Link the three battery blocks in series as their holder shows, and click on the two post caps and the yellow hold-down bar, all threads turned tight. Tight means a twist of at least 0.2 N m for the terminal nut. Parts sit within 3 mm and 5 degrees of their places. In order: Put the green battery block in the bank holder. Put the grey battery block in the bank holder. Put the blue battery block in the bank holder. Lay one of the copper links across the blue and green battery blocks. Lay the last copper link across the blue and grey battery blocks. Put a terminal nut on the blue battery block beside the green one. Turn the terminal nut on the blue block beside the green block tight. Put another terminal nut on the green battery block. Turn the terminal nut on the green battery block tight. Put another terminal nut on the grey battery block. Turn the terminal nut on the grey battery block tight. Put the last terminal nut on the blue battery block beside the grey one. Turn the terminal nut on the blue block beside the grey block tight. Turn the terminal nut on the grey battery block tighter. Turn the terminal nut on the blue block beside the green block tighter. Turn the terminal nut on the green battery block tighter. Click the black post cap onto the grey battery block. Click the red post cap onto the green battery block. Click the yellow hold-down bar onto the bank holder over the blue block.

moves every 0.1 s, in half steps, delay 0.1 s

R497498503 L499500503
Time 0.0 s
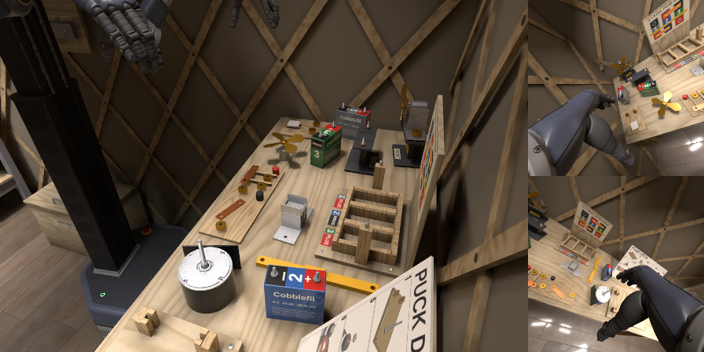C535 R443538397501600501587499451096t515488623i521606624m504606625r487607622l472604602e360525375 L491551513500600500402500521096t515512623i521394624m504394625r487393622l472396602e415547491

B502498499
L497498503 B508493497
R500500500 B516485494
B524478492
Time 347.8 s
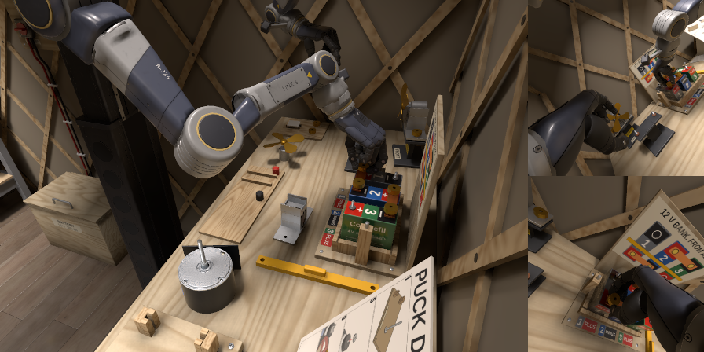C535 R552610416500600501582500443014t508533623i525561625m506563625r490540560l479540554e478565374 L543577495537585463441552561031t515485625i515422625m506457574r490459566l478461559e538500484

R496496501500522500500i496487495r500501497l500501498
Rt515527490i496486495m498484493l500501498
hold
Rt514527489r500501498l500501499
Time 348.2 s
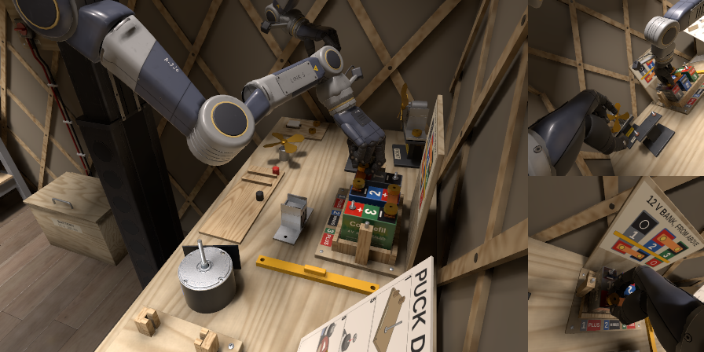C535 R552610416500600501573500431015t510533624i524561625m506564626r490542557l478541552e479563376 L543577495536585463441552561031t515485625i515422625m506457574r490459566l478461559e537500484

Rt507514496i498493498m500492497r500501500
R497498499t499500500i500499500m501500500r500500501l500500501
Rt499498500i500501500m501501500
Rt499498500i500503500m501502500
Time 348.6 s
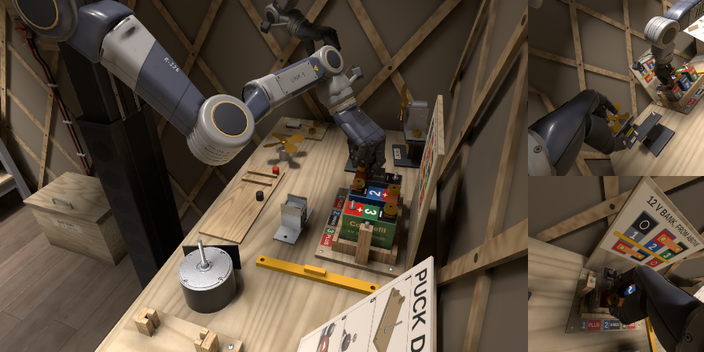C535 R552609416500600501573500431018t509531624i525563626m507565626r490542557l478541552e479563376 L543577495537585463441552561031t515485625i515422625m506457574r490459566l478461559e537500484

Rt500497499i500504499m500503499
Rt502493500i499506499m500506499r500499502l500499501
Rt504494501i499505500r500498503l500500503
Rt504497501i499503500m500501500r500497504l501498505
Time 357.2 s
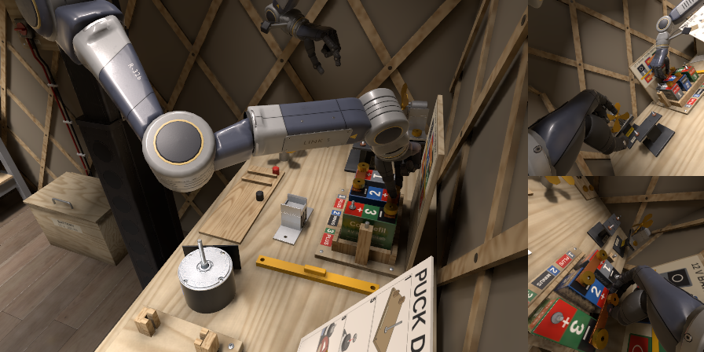C535 R563610394523597488547500588017t513531624i524562625m507563625r490540564l479539558e468559350 L543577495537585463441552561031t515485625i515422625m506457574r490459566l478461559e537500484

R499498503500574500500t506521493i498490497m499490496r500500497l501500498
R500498500499574498500t508524492i498488496m499487495r500500497l500500498
R502498499499568498500i498489496r500500497l500500498
R501498497500554500500m499486494l500500498
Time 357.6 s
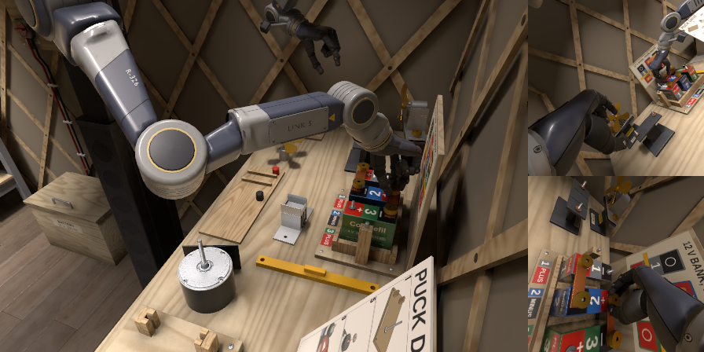C535 R562610394513597478585500552016t512532624i524561625m507564626r490540560l479539555e466563353 L543577495537585463441552561031t515485625i515422625m506457574r490459566l478461559e537500484

R501498496500528500500t509525491r500501497l500501498
Rl500501498
Rm499485493
R499498492499502498500r499501499l500501499
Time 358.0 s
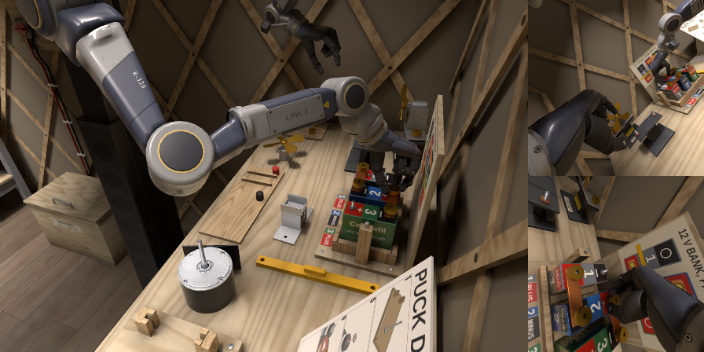C535 R562610395509597476593500536014t516532624i524559625m506565626r491541557l479540552e467564355 L543577495537585463441552561031t515485625i515422625m506457574r490459566l478461559e537500484

hold
hold
R500498494498498501500t502514495i499495498m500491496
R499498492498492501500t500502500i500499500m500498500
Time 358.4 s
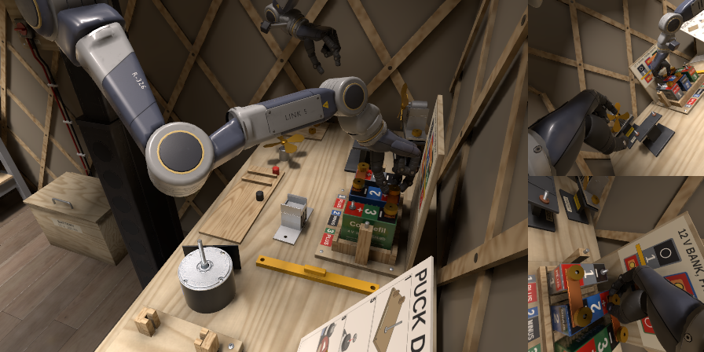C535 R562610395509597476593500536014t517532624i524559625m506564625r490542557l478541551e467564355 L543577495537585463441552561031t515485625i515422625m506457574r490459566l478461559e537500484

R499498492500470500500t500499500i500501500m500501500
R497498491500446500500t500498500i500502500m500502500
R495500491500432500500t499497500i500503500m500504500
R497500491500426500500t499495500i499505500m500505500r500499502l500499501
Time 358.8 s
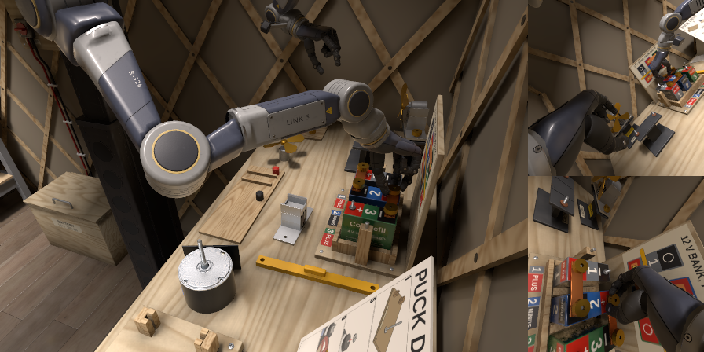C535 R562610394515597479579501561020t517530624i525563625m506567626r490542557l478541551e466561351 L543577495537585463441552561031t515485625i515422625m506457574r490459566l478461559e537500484

R498498494502428499500t499496500i499505500m500503500r501498503l500500503
R499496496501436497500t499497500i499504500m500499500r500499506l500499503
R497496499501454497500t498498500r500500504l501498504
R498496501502480499500t499499500r500499503l501498503
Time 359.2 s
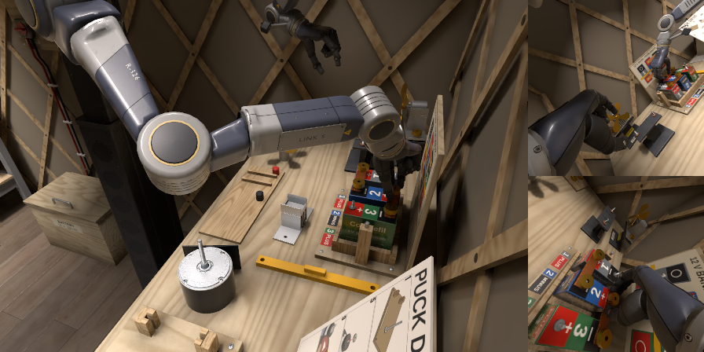C535 R563610393524596489540501591028t516525624i524568625m506569626r490540561l478540554e470557350 L543577495537585463441552561031t515485625i515422625m506457574r490459566l478461559e537500484

Rt499500500r500500502l501499503
Ri500499500r500500502l500500502
Rt500501500m501498499r500501503l500500503
Rt500505500i500495500m501494500
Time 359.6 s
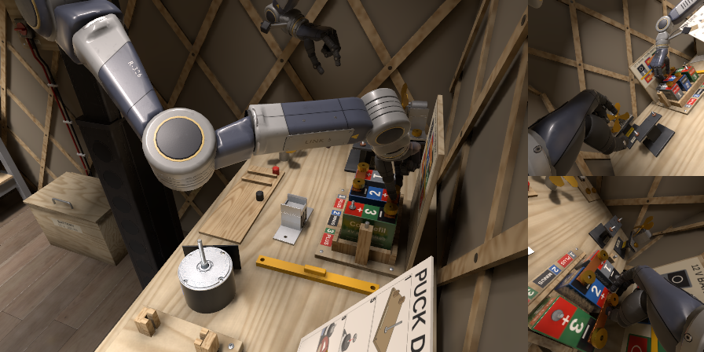C535 R563609394524597490536500593028t515525624i523568625m506568626r490540565l479539558e470557350 L543577495537585463441552561031t515485625i515422625m506457574r490459566l478461559e537500484

R497500499t500505500
Rt500505500i500495500m500495500
Rt500504500i500495500m500500499
Rt500506498i500497499m500495498l500500499
Rt501517494i499493497m499490496r500500497l500501498
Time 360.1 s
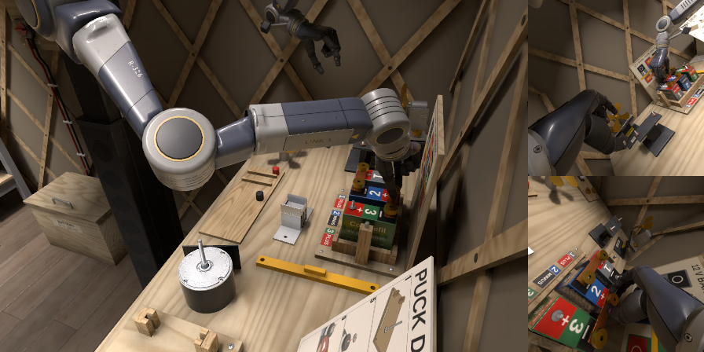C535 R563609394524597490536500593019t515529625i524563626m507564626r490540566l479539560e470557350 L543577495537585463441552561031t515485625i515422625m506457574r490459566l478461559e537500484

R497500499500518500500t502520493i498491497m499488496l501500497
R496500501500546500500t502518494r500500497l501501497e485504488
R496498501500564500500t503518494r500500497
R499498503500572500500t505521493i499490497m499487495r500500497l500500498
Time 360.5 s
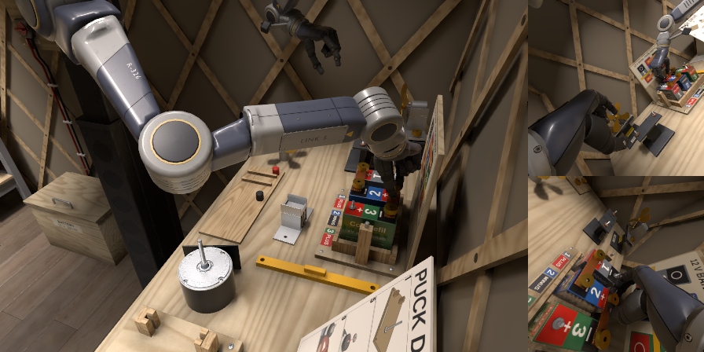C535 R562610394521597485556500583017t512531624i523562625m506564626r490540563l479539556e467558349 L543577495537585463441552561031t515485625i515422625m506457574r490459566l478461559e537500484

R501498502500574500500t508524491i498489496m499485493r500500497l500500498
R500498500499568498500t508527490i498488496m500484493r500500497l500500498
R502498499499556498500t507524491i498491497m500485493l500501498
R501496497499534498500t508526489i498490496m499483492r500501497l500501498
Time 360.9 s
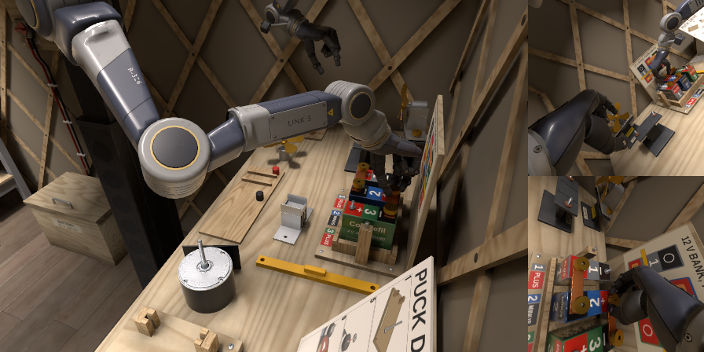C535 R562610394511597477589500545016t511531624i524561625m507564626r490540559l479540554e467562353 L543577495537585463441552561031t515485625i515422625m506457574r490459566l478461559e537500484

Rt510527489l500501498
Rt511527489
Rr499501499l500501499
R499496496500500500500t508519494i498493498m500488495
